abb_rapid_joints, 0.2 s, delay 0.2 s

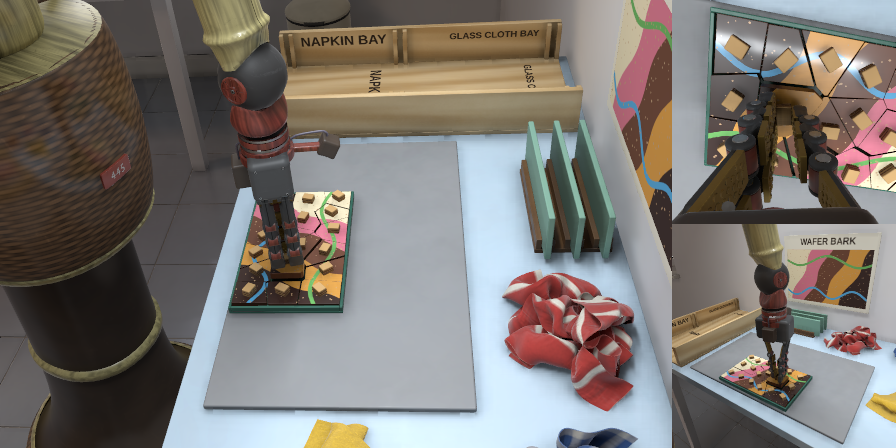R joints 0 26 45 97 2 11 143, 486 3 61, 1 1 -100, -57 82 0, 13. Torso joints 372. Camera 970 -654 768, -40 66 -64, 89 45 -9
MoveAbsJ [0.0,26.0,45.4,96.9,2.3,11.1,142.7], vmax, fine, tool0;
g_MoveTo 12.6;
Set_torso [372.4];

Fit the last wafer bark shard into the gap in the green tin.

MoveAbsJ [-0.2,26.3,45.4,96.6,1.9,11.0,143.2], vmax, fine, tool0;
g_MoveTo 10.7;
